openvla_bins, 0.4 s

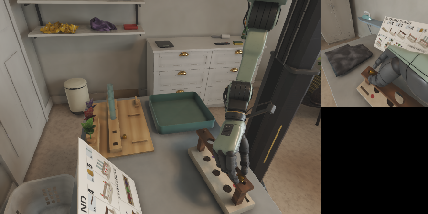R 246 207 630, 29 94 17, -77 34 -55, 16, tips 19 31 149, 20 81 150, 8 52 89, -13 48 80. Base. Camera 671, 3 -83 -56

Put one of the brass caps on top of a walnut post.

128 131 130 128 128 128 37 128 128 128 128 128 128 128 128 128 128 128 128 128 128 128
